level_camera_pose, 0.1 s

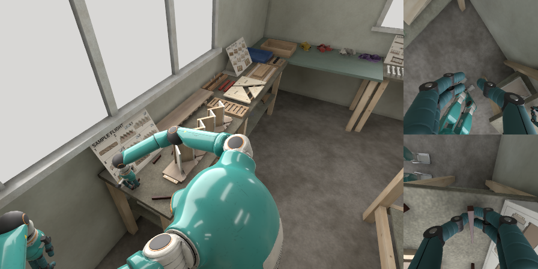R -391 1033 761, 4 99 11, -93 -1 37, 3, tips 0 -10 145, 12 11 146, -12 10 146. L -532 827 306, 0 100 -1, -31 1 95, 21, tips 0 20 146, 12 -19 147, -12 -18 146. Base. Camera 1064, 0 65 76, 100 1 0
R402758440504599511407499537003t500500500i500500500m500500500 L367707327500600499469501595021t500500500i500500500m500500500 B500500500

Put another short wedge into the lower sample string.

R405759435503599511407499536000t500523486i500482491m500481491 L367707326
